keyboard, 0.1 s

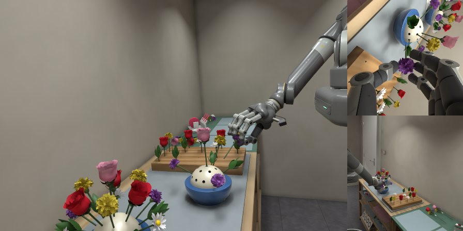R 231 254 903, -80 52 -31, -39 -84 -38, 32, tips 0 -26 175, 30 18 176, 0 29 179, -30 19 176. Base. Camera 426, -1 16 99, 100 9 0

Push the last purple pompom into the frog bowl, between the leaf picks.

> a4 f6 s8 k1 j2 x15
